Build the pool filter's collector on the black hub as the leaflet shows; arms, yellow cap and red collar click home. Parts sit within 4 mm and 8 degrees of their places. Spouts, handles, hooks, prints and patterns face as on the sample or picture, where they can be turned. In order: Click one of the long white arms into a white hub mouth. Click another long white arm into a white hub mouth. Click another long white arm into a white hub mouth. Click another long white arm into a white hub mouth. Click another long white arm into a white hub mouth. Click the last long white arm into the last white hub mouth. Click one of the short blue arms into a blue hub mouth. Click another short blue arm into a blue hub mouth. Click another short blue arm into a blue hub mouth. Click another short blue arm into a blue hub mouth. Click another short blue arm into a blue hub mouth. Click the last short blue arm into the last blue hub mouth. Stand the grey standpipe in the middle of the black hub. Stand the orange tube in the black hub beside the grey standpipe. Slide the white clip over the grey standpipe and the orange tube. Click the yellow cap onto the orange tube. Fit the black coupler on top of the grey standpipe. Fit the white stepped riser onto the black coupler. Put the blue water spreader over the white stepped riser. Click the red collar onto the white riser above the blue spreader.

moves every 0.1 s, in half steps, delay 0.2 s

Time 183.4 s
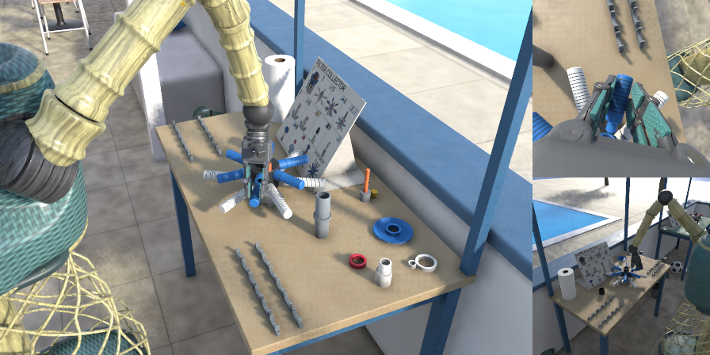C535 R490715543495592461401500514027e466554517

R503500524
R505502530
R503502524
R502502517
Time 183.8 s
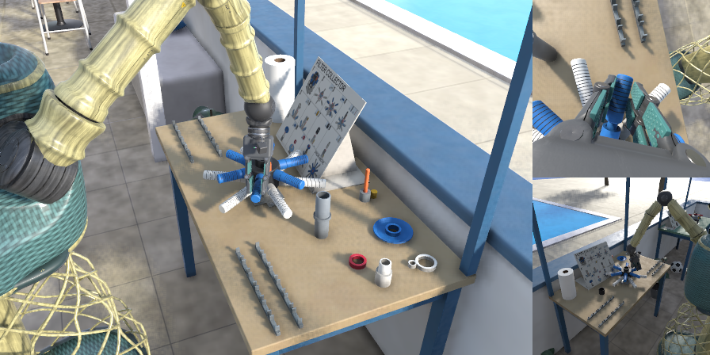C535 R491715548495592461401500514027e466556519

R503504516503500500500
hold
hold
R501504507
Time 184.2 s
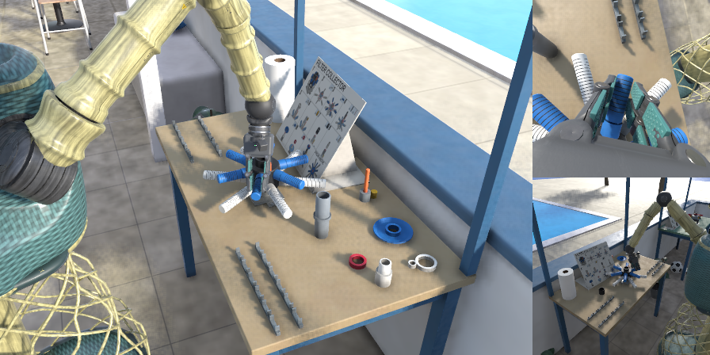C535 R491715549494592460401500514027e466557520

R500504500
R500504497
hold
hold
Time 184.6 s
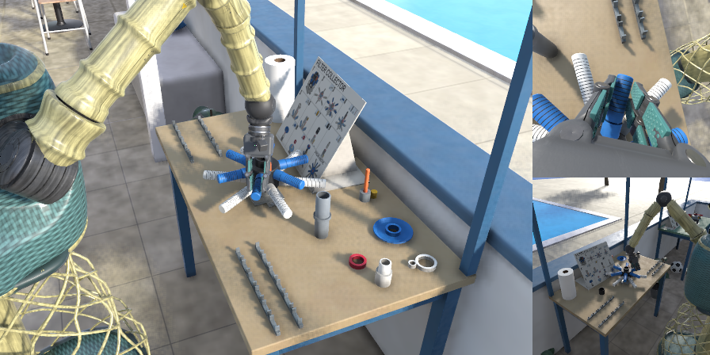C535 R491715549494592460401500515027e466556520

hold
R502504499
hold
R500504500
hold
R500502500500500500510
hold
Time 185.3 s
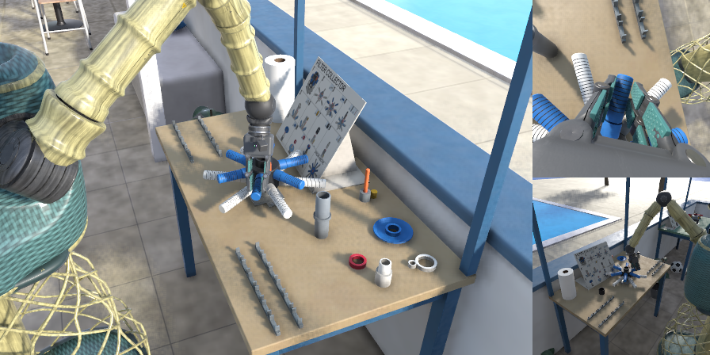C535 R491715549494592461401500514027e466556520

R500498500
hold
R498494501
R498488501
